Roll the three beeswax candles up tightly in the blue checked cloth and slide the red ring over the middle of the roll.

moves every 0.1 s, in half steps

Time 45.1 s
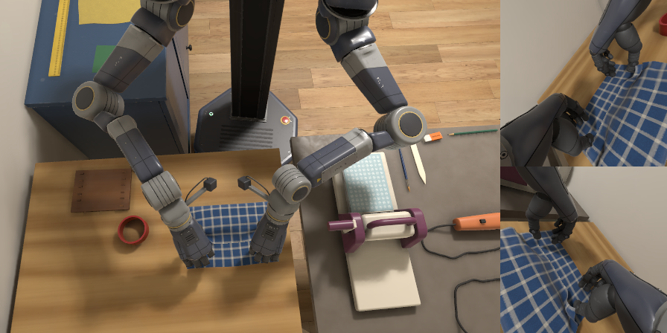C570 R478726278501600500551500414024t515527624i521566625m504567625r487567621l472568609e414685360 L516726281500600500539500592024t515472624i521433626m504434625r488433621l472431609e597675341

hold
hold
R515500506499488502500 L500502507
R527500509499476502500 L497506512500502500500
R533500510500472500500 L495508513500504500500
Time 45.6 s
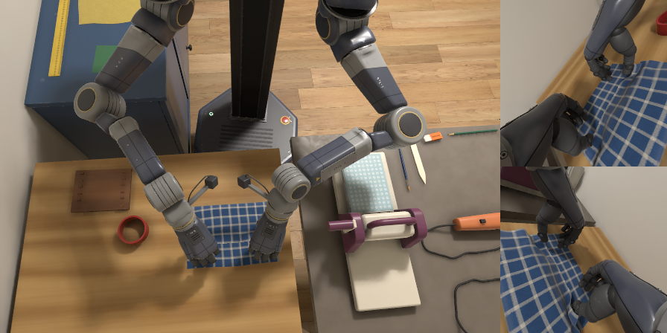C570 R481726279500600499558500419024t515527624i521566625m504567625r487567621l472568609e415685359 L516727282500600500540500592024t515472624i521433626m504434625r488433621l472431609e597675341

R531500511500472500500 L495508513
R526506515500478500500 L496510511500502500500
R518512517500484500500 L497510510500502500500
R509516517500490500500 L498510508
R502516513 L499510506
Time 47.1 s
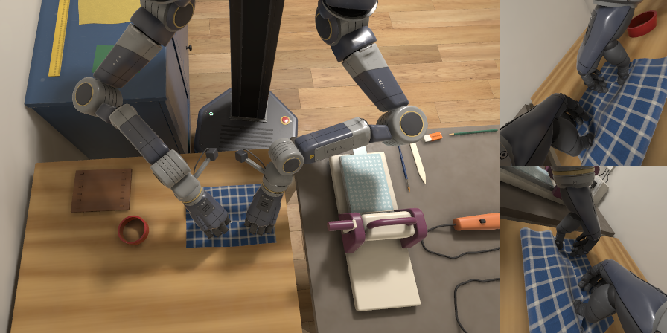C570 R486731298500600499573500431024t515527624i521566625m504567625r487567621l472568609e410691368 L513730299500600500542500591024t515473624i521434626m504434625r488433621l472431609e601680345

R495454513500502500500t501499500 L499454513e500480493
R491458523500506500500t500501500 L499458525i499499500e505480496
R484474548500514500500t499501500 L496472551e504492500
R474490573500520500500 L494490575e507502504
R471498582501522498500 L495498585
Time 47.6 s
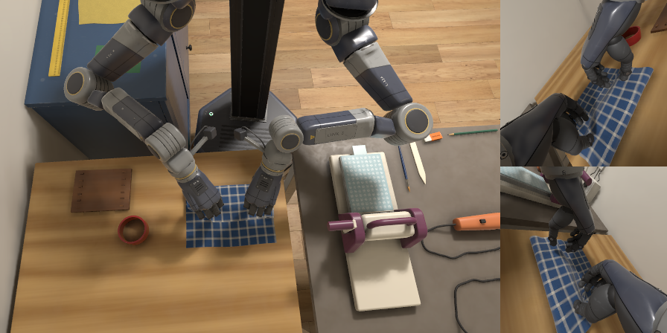C570 R481722311500600499564499423024t515527624i521566625m504567625r487567621l472568609e404690374 L513722312500600500542500591025t515473625i521433626m504434625r488433621l472431609e602676344

R471498578500522500500 L494500582
R477500563502518501500 L496500567
R485500547502512501500 L497500549
R493500524502506501500 L499500525
R498500508
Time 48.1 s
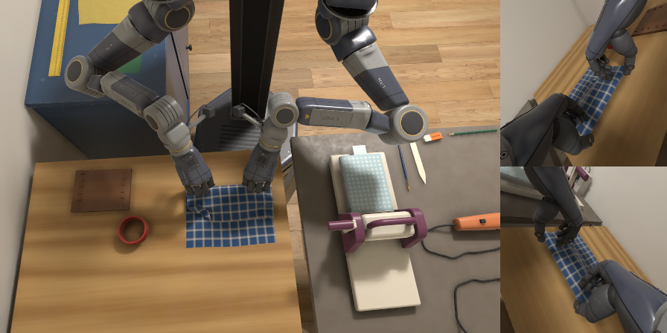C570 R477722323500600500554500416024t515527624i521566625m504567625r487567621l472568609e400695386 L512722325500600500542500591025t516473625i521433626m504434625r488433621l472431609e602679345

Re497494498
R500500500500500500500
hold
R501498503 L501500503
hold
hold
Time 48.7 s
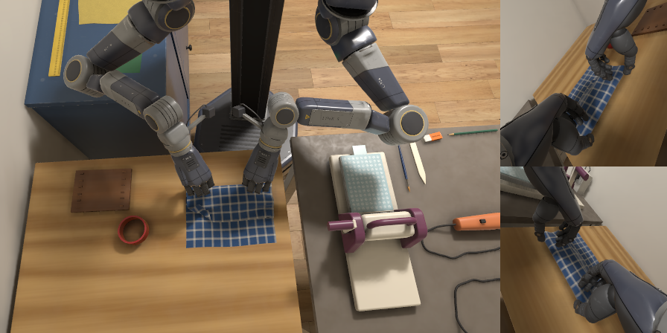C570 R477722323500600500554500416024t515527624i521566625m504567625r487567621l472568609e400694386 L512722325500600500542500591025t516473625i521433626m504434625r488433621l472431609e602679345

R502516501 L499516502e502502501
R502532497 L499530497e502508504
R503524474 L501522475e505504503
R504506454 L504506454
R504500445 L505502443t499500499
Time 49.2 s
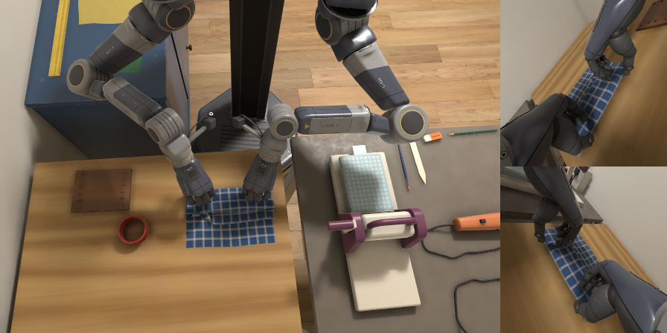C570 R477727316500600500554500416024t515527624i521566625m504566625r487567621l472568609e402695384 L512727318500600500542500591024t515473625i521434625m504434625r488433621l472431609e602680345

R504500442 L505500440
R504500442e514484460 L506500446
R504500445e516482461 L506502446
R504500445e517486463 L505500443i501500500
R505502443e518488464 L505500443
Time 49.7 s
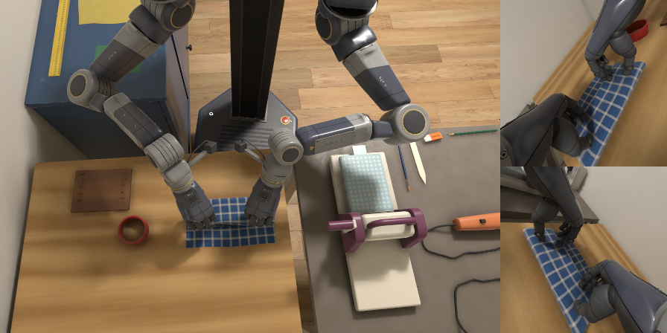C570 R478726300500600500554500416023t515527624i521565625m504566625r487567621l472568609e406691373 L513726302500600500542500591024t515473624i521434625m504434625r488433621l472431609e602678344

R504502442 L505502443
R503502444 L504502445i500499500e492488491
R504502445 L504500445
R504500445 L504498445t501500501
R504486454 L502486453
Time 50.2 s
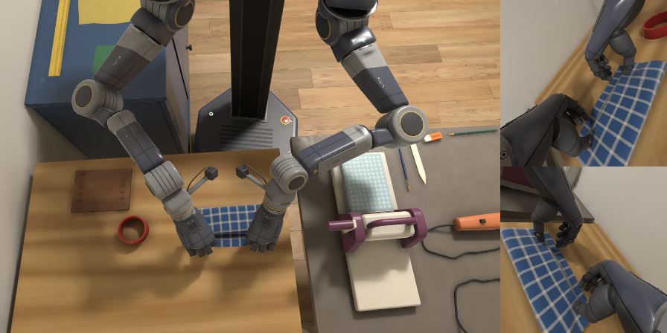C570 R479727285500600501554501416024t515527624i521566625m504567625r487567621l472568609e412687363 L514726287500600500542499591025t514474624i521434625m504434625r488433621l472431609e598675342

R502478469 L502478469
R499478513 L499476513
R495482560e470504529 L496482562e518494508
R494490589e460512546 L494490589e521500512
R493498595e464518551 L494498594e518506513
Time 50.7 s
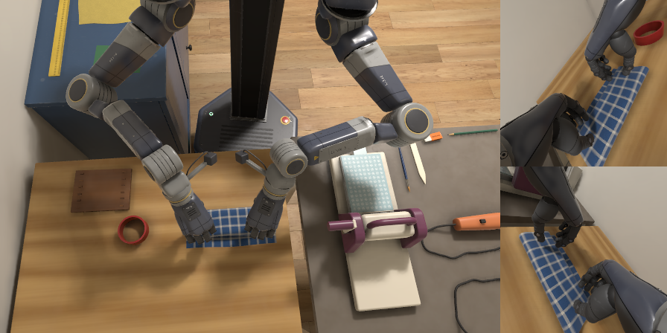C570 R479722295500600499554499416024t515527624i521566625m504567625r487567621l472568609e408687367 L513722297500600500542500591024t515473625i521433625m504434625r488433621l472431609e601674342

R495508580 L493510579e510514510
R497516556 L497518556e505514507
R500520516 L500520516
R502518480 L502518480
R505512456 L504510458
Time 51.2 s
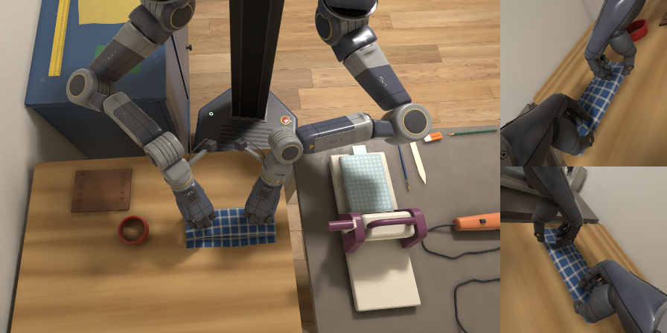C570 R478727301500600500554500416024t515527624i521566625m504566625r487567621l472568609e405691374 L513726303500600500542500591024t515473625i521434625m504434625r488433621l472431609e602677344

R505504447 L503502446
R504500445 L505500443
R503502444 L505502443e490488490
R504502442 L505502443
R504504442 L505504443
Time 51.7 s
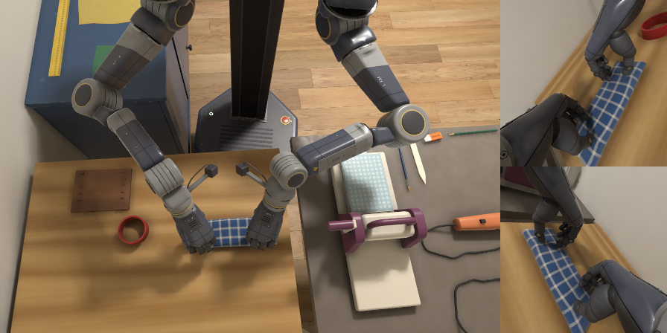C570 R479726285500600500554500416023t515528624i521565625m504566625r487567621l472568609e412688364 L514726287500600500542500591024t515473625i521434625m504434625r488433621l472431609e599674342

R504502442e526482467 L505502443
R503502444e529480466 L505502443
R503502444e533482466 L505502443
R504502445 L504502445t499500499
R504496445 L504498445
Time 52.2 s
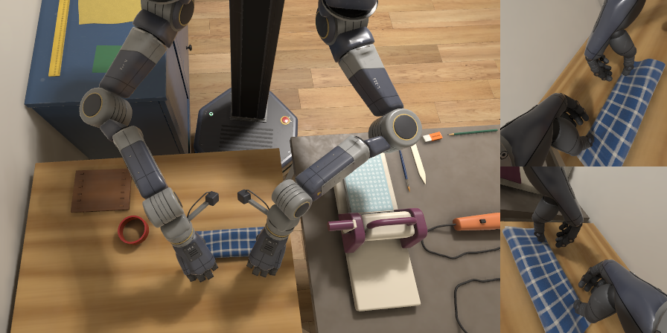C570 R480727270500600501554500416024t515527624i521566625m504567625r487567621l472568609e420683355 L515727272500600500542499591025t515473625i521434625m504434625r488433621l472431609e593673339

R505494447 L505496447
R503484463 L503484463
R501470482 L501470482e492482493
R499474497 L499474497t500500501e499484497
hold
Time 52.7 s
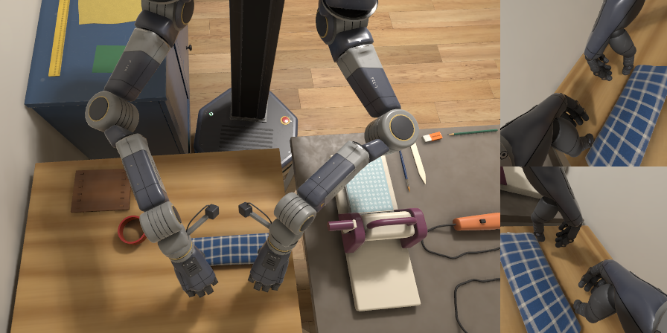C570 R481722261500600500554500416024t515528624i521566625m504567625r487567621l472568609e426678350 L516722264500600500542500591024t515473624i521434625m504434625r488433621l472431609e589671336

hold
hold
hold
hold
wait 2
R487486511498504508500t500495500i500505500m500505500r500505500l501505500 L497496505500498500500t500504500i500496500m500496500r500496500l500496500
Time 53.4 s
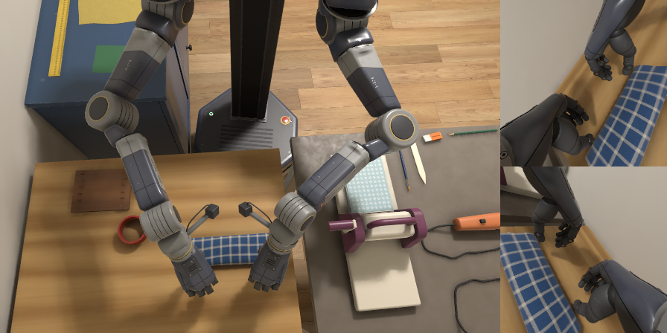C570 R481722261500600500554500416024t515527624i521566625m504567625r487567621l472568609e426679350 L516722264500600500542500591024t515473625i521434625m504434625r488433621l472431609e589671336

R469474521494510518500t500487500i500514500m500513500r500512500l501512500 L492496509500492500500t500512500i500488500m500488500r500489500l501489500
R450470531490514524500t500479500i500521500m500519500r500518500l499521500 L488494516500488500500t501520499i500480500m500485500r500485501l499480500
R436474539488518532500t500474500i500525500m500524500r500523500l500522497e454472520 L486494520500486500500t501525499i500475500m500480500r500479501l499477498
R425486546488522541500t500479500i500520500m500521500r500521500l500518495e456470521 L486494520500484500500t500523500i500477500m500476500r500483500l500480495
R416498549486524545500t500486500i500513500m500515500r500516500l501510496e462480522 L482496522500482500500r500483499
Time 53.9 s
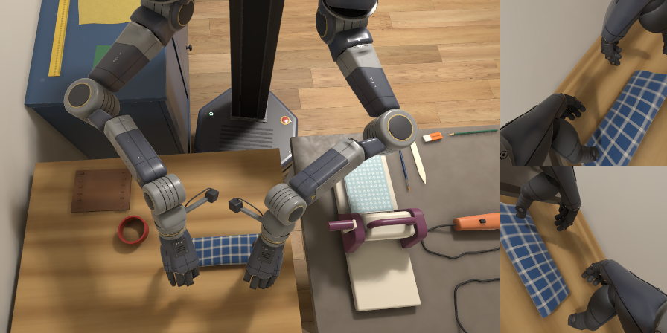C570 R465716270473596493540504408079t515500625i521595626m504594625r487593622l473593608e415673355 L512721268500600500531500595077t515500625i521406626m504410626r487411622l471405607e588670336

R414504549486524545500t500493500m500507500e466486522 L481498524500480500500t500507500r500489499
R414504549487524546500e473486519 L480500526500478500500
R414504549486524548500e479490516 L481500524500480500500r500497500
R416506549487524546500e487494511 L483502520500484500500
R427510543489522540500e491498508 L487502518500486500500
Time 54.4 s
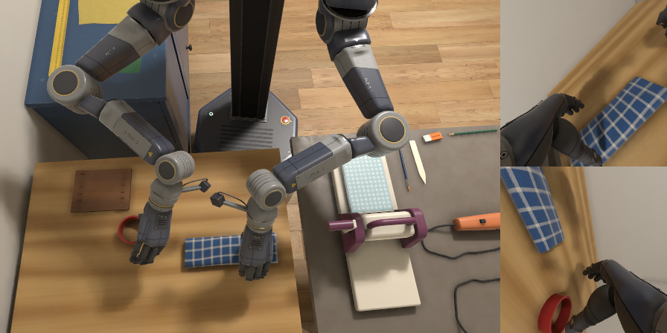C570 R442717282437577491518503402092t515493625i521600626m504600625r487601622l472600605e407670361 L508721273500600500514500599092t515506625i521399625m504400625r487399622l472400604e583669334

R441514533490518533500 L489502515500488500500
R466522519495510520500 L493502512500492500500
R489528507 L495502509500494500500
R499520502
R502506501500500500500
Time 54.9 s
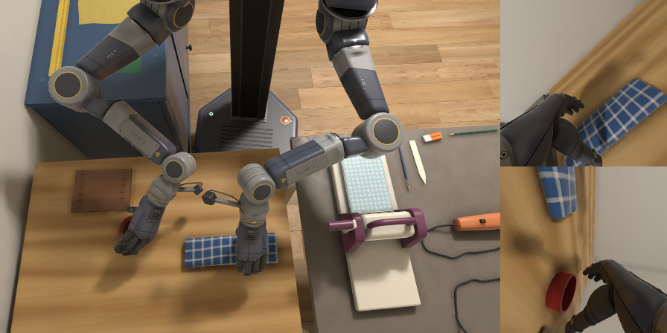C570 R430722288422562495507500400092t515493625i521600626m504600625r487601622l472600605e406672362 L505722276500600500505500600092t515506625i521399625m504400625r487399622l472400604e580670333

hold
hold
L501498503
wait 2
R502512504 L502516501
R503524506 L501532503
R502528504 L501536503e495512501
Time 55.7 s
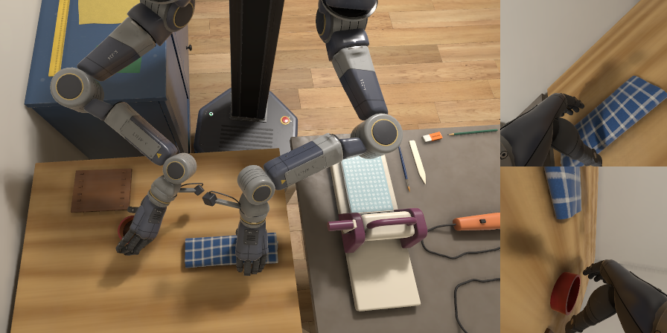C570 R431724288422562495507500400092t515493625i521600626m504600625r487601622l472600605e407674362 L505725276500600500505500600092t515506625i521399625m504400625r487399622l472400604e580672334

R501528503 L502532501
R501522503 L502526501
R502516501 L501520503
R502508501 L501510503
hold
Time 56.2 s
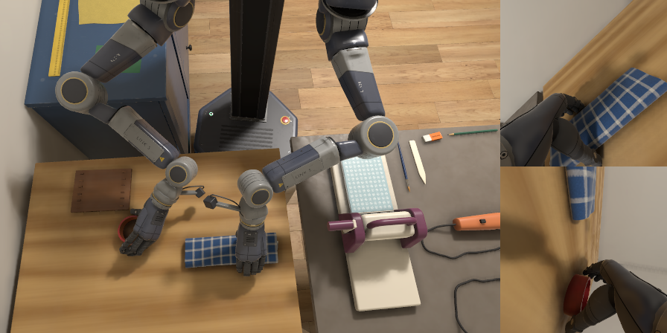C570 R431731288422562495507500400092t515493625i521600626m504600625r487601622l472600605e408677362 L505732276500600500505500600092t515506625i521399625m504400625r487399622l472400604e580674334

hold
Rt500503500i500497500m500496500r500496500l500498501 Lt500497500i500504500m500504500r500504500l500498499
Rt500511500i500489500m500488500r500489500l500492504 Lt500489500i500512500m500512500r500512500l500504502
Ri500489500r500489500 Li500512500r500512500
Rt500509500m500495500r500496500l500493503 Lt500490500i500511500m500513501r500512500
Rt500503500m500497500r500497500 Lt500490500i500512500m500512501r500512500l500506503
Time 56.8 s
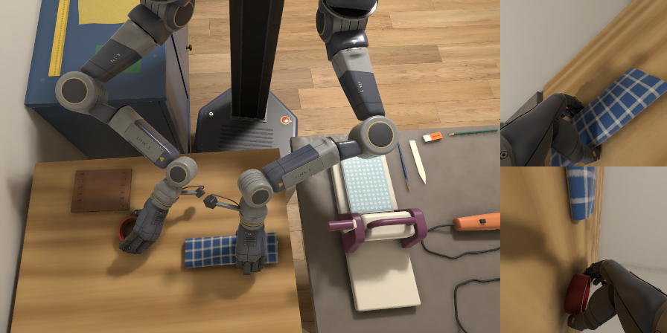C570 R431731288422562495507500400072t515503625i521590626m504590625r487591622l472592608e408677362 L505732276500600499505501600071t515497625i521412625m504410625r487412622l472404606e580674334

Rt501510500i500496500r500495500l500496501 Lt500489500i500512500m500512500r500512500l500513503
Rt501522499i499489500m500494499 Lt500498500i500511500m500512500r500512500l500518502
Rt502531497i499484500m500492499 Lt500501500i499499500m500512500r500512500l500514501
Rt501526498i499485500 Lm500512500r500499500l500511500
Rt501524498i500484499m500490499r500497500l500497500 Lt499498500m500513499l500512500
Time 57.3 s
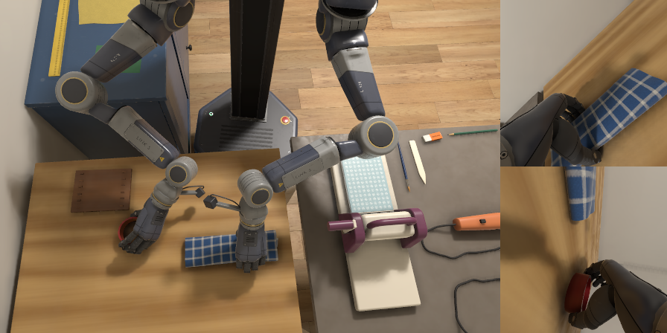C570 R431731288422562495507500400068t515506625i521590626m504589625r487586622l472588609e408677362 L505732276500600499505501600068t516501624i521415626m504421626r487423622l472424609e580674334

Rt500520499i500487500m501491499 Lt499498500m500514499l500512500
Rt500517499i500488500m501492499 Lt499490501i500503500m500503499r500502499l500494500
Rt500515499i500490500m501493499 Lt500476500i500510499m500506497
Rt500514499i499491500 Lt500463498i500517499m501509497r500504499
Rt500513500m500494500 Lt501461496i500516498m501512497r500504500l501498499
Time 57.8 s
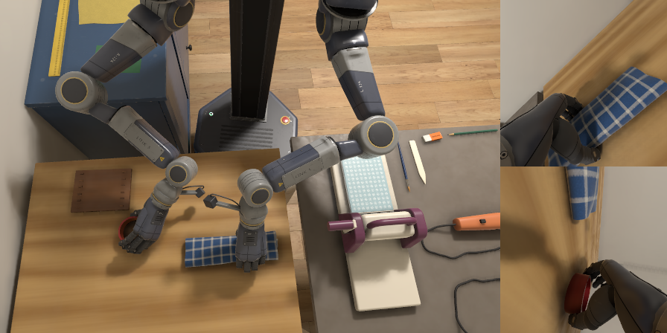C570 R431731288422562494507500400069t515505625i521590625m504588625r487583622l472585609e408677362 L505732276500600499505501600063t516498624i521418625m504421625r487422621l472423610e580674334

Rt500512500i499493500m500495500 Lt501466493i500517497m501513497l501505500
Rt501510500i500494500m500496500 Lt502475492i500517496m500515498r500504500l500513500
Rt501509500 Li500516496m500514498r500504500l500513500
Li500515497m500514498l500510500
Rt500508500i500495500 Lt501478492i500514497m500514497r500504500l500506500
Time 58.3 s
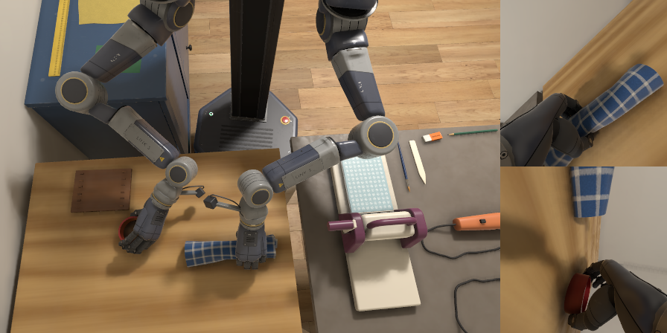C570 R431731288422562495507500400070t515504624i521589625m504588625r487583622l472585609e408677362 L505732276500600500505500600022t517472623i521434623m504436625r487428621l472434609e580674334

Rm500497500 Lt501476492m500513497l500505500
Rt500507501 Li499514497m500513497r500503499
Lt501474491m501513496r500503499l501504499
Ri499496501 Li499515496m501513496l501505499
Rt500510500i499495501 Lt501473491m501513496
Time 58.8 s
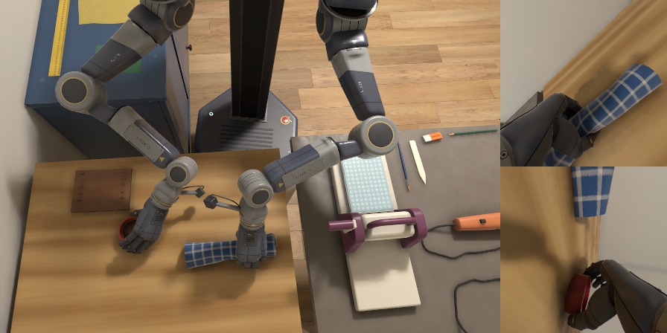C570 R431731288422562495507500400070t515504625i521589625m504588625r487583622l472585609e408677362 L505732276500600499505501600022t518473623i520435624m504438625r487433620l472437610e580674334

Rt500516499i499491500m500495499 Lr500502500l501503499
Rt501523498i500487500m500493499 Ll501503499
Rt501523498 Li500516496m500513496
R501498503t500520499i500488500 Lr500501500
R499480502502502492500e493486500 L502500504501498503500t500472490
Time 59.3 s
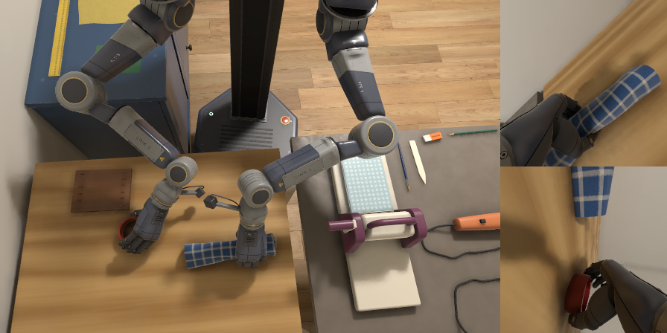C570 R431731288422562494507500400068t515505624i521589626m504588625r487583622l472585609e408677362 L505732276500600499506501600022t518474623i520435625m503440626r487435620l472439609e580674334

R499456502504504481500t500519499e481476510 L502496504500498507500i500517495m501513495r500501500
R498440499504504472500e478476515 L503494502501500510500t500471490
R499436497507506465500e478480517 L503490502501500510500r500501500l501502500
R503448495506508457500e480486518 L503486502498500511500m501513495
R507466488508508451500 L502486501498500511500r500501500
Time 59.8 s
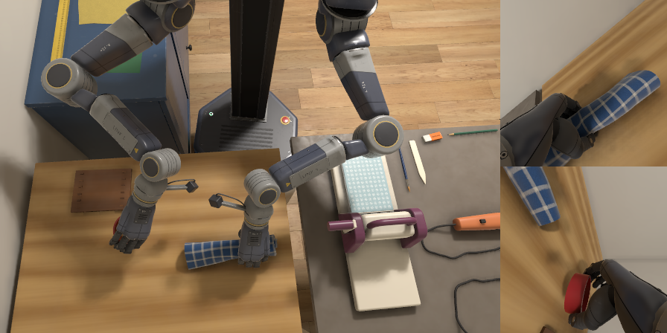C570 R431718288443582502502504400068t515505624i521589626m504588625r487583622l472585609e402671367 L505731276491600499505501600021t518474623i521435625m503440626r487436620l472439609e584676336

R509480484510508448500 L502488501500500512500t499476493i500514496m501512496
R509486484510508448500 L502488501499500513500t499480495i500512497m501511496r500500501
R509490484508508447500 L501488503499500513500t498488498i500508499m501509498r500499501
R509492484509508445500 L501488503499500513500t499484497i500510498m501509497r500500501
R510492483509508445500e506520501 L501490503498500515500t499480495i499512497m501510496r500501500
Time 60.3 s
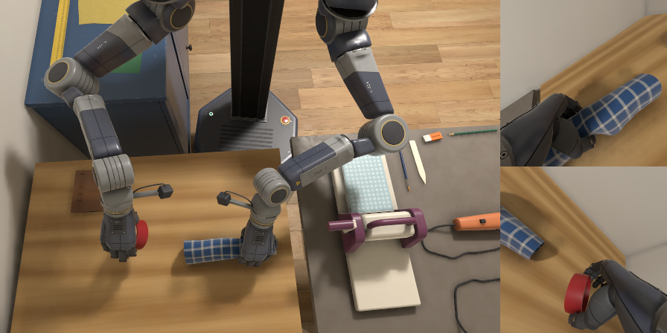C570 R435715283492599513499513401068t515505624i521589626m504588625r487583622l472585609e401676370 L505728276480598499505502600024t518477624i521435625m503442627r487436621l473440609e588678338

R510492483511508446500e508516498 L502490501498500515500t500477494i499513496m501510496r500502500
R509492484511508446500 L502490501498500515500t500474493i499514496r500502499
R511494485509510445500 L502490501498500515500t500471491i500515495m501511495r500503499l500501500e516506509
R511496485509510445500 L501490503499500513500t501469490i500516495m501512495
R509496484509508445500 L501490503499500513500
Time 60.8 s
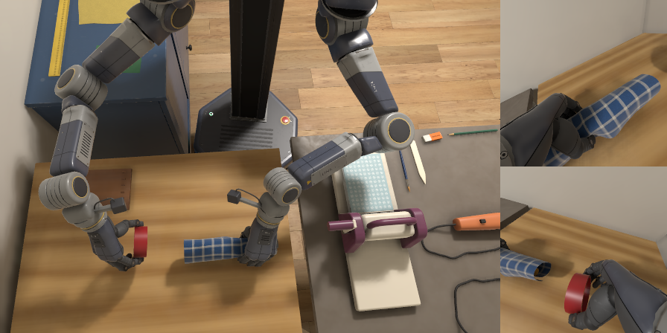C570 R440713279539590520500521402068t515505624i521589626m504588625r487583622l472585609e404682369 L504726276468595498504504600022t517476624i521436625m503442626r487439620l473440609e593681341

R511498485511508446500 L501490503500500516500l500502500
R513500485510508448500 L502490501500500516500
R514502487507508453500 L501490503498500515500t500471491i499515496
R515504490507508460500 L501490503499500513500t500472491i499514496l500502499
R521512496505504475500 L501490503500500512500m501512495
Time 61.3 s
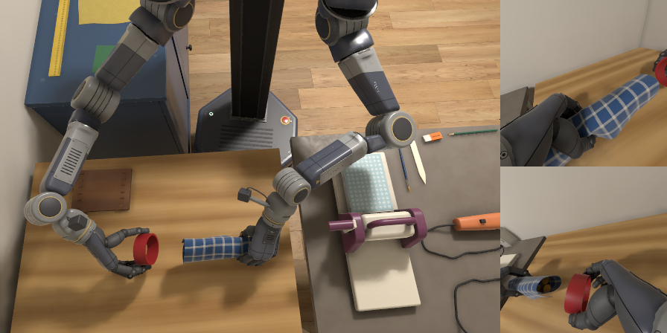C570 R445712274580555521505529404068t515505624i521589626m504588625r487583622l472585609e411688365 L504723276454589497504505600022t518476624i521436625m503442627r487440620l472441609e597685344

R524520502501502491500 L502492501498500511500t500473492m501511495
R519514504 L503494502498500508500t500474492i500514496
Lt500475493
hold
R501500503
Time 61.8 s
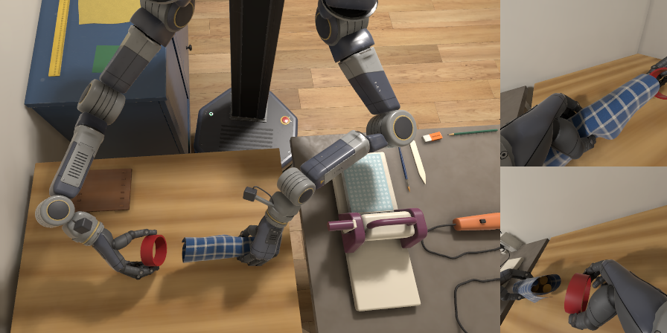C570 R448715274583552521506529405068t515505624i521589626m504588625r487583622l472585609e413691366 L504722276449586497503506600023t518476624i521436625m503442626r487440620l472441609e598687346

Li499513496
hold
hold
Li500514496
Lt499473492
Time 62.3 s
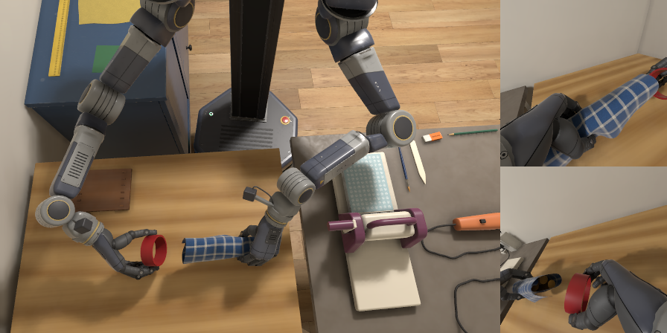C570 R448715274583552521506529405068t515505624i521589626m504588625r487583622l472585609e413691366 L504723276450586497503506600022t518476624i520436625m503442626r487440620l472441609e598687346

R502496504
hold
Ll500501500
hold
Rt501518499i499488500 Lt501476493
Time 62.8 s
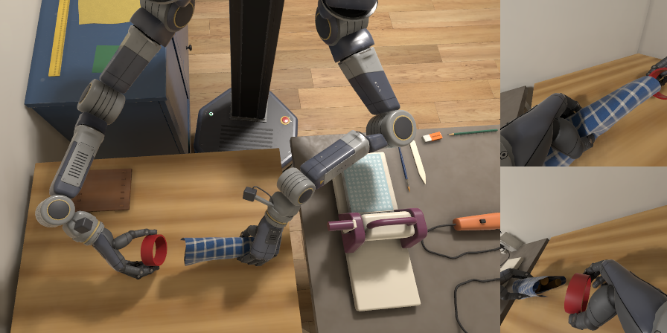C570 R448715274583552521506529405068t515505624i521589626m504588625r487583622l472585609e413691366 L504722276450586497504506600017t517474623i521436625m504449623r487440620l472440609e598687346

Lt500477494m501504499
hold
hold
Lt500478494i500513497
Lt500479495
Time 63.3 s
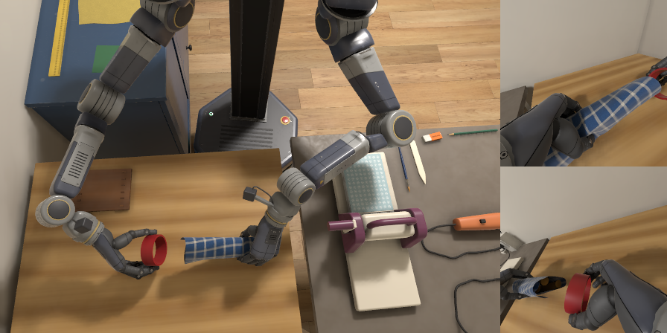C570 R448715274583552521506529405069t515505624i521589626m504588625r487583622l472585609e413691366 L504723276450586497504506600017t517474623i521436625m504449624r487440620l472440609e598687346

Li499512497
Lt500480495m500503499
Lt500480495r500500501
Lt500481496i500512497
hold
